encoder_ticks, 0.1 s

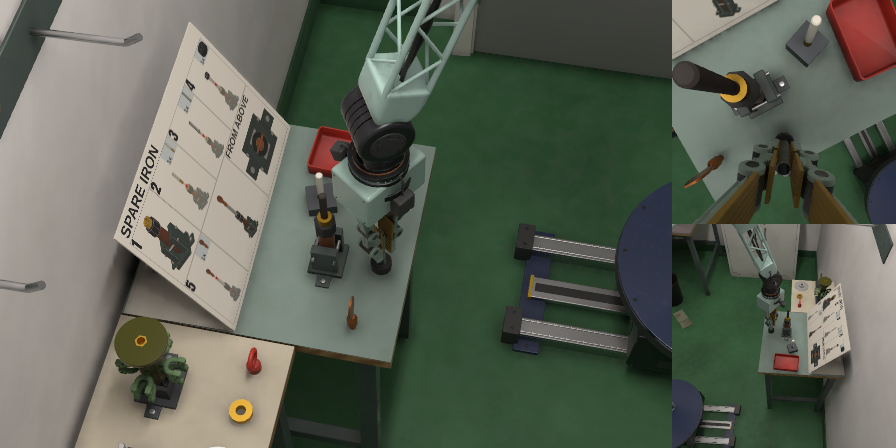R joints -30 58 104 0 19 66, 689 389 86, 0 0 -100, -58 -81 0, 15. Torso joints 239. Camera 502 1275 1675, 14 -49 -86, -98 -21 -4
1701,2705,3227,2052,2262,2795,15,239

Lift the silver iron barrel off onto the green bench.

1701,2719,3225,2052,2249,2795,8,239
